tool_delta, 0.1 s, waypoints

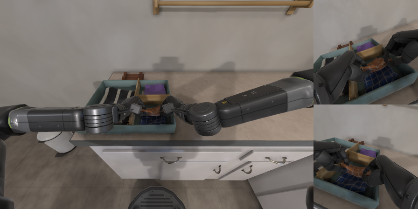R 23 354 321, -48 85 23, 0 -26 97, 0, tips 15 40 123, 16 56 124, 7 46 62, -11 43 56, -22 42 51. L -58 362 325, 44 87 23, 0 26 -97, 0, tips 18 -40 123, 17 -56 124, 7 -45 62, -10 -43 56, -22 -42 51. Base. Head 0 42. Camera 437, 0 69 72, 100 0 0

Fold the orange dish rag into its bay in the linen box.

R497497504501500501500t500506498i501494498m500499500r500500500l501499501 L497504502t499484493i502516493m500500501r500500500l500500500 B500501500 E500496
